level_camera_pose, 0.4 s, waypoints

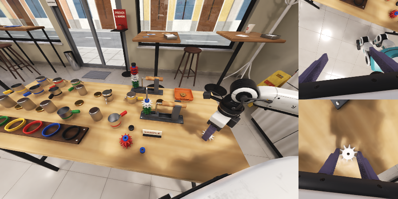R 286 444 241, 0 100 0, 80 0 60, 53. L -400 68 -24, 0 100 0, 95 0 32, 128. Base. Head -19 42. Camera 1309, 0 67 74, 100 0 0
R571611310500600500580500560053 L400517244500600500595500532128 B500500500 E500500

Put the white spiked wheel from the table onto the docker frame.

R570575311500600500580500560047
